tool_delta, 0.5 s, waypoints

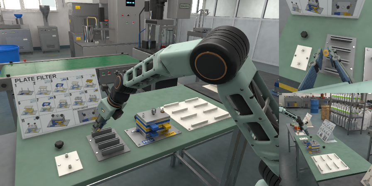R -167 464 725, -45 83 33, 59 0 81, 20. Base. Camera 577, 1 39 92, 100 -2 0

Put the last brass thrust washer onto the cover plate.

R459674421494499510495 B500500500
